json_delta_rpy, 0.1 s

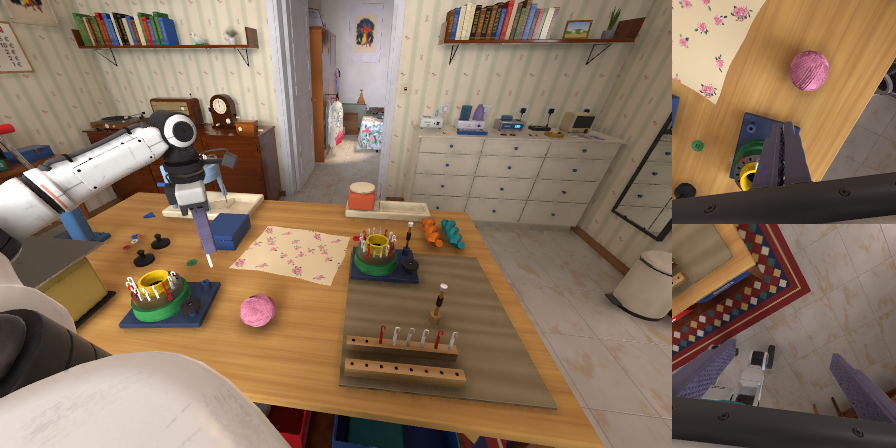R 432 -250 384, 0 0 -100, 0 -100 0, 128. L 270 619 209, 0 -1 -100, -32 -95 0, 3. Base. Head 46 32. Camera 133 64 572, 59 61 -52, 72 -70 0

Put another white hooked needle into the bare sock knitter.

{"left": {"position": {"x": -12.3, "y": 24.1, "z": -1.8}, "rotation": {"roll": -0.1, "pitch": 0.1, "yaw": 2.2}, "grip": 0.00}}
